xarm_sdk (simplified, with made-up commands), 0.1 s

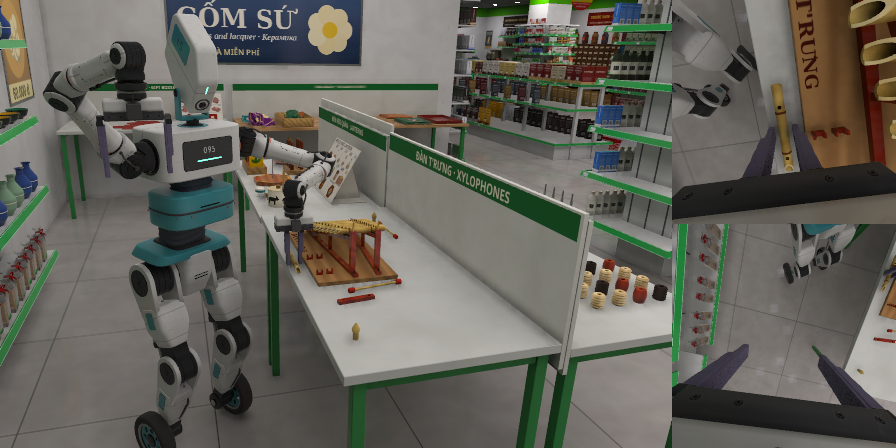R 420 -429 447, 0 0 -100, 50 87 0, 128. L 366 171 15, 0 0 -100, 59 81 0, 31. Base. Camera 1565 -1138 739, -58 75 -31, 79 62 2
right.set_servo_cartesian([419.8, -429.0, 447.3, 179.8, 0.0, 150.1])
right.set_gripper_position(850)
left.set_servo_cartesian([365.9, 171.1, 14.5, -179.9, 0.3, 143.8])
left.set_gripper_position(205)
base.move(0.0, 0.0, 0.0)

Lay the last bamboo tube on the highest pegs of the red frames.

left.set_servo_cartesian([365.3, 171.5, 14.5, -180.1, 0.1, 143.8])
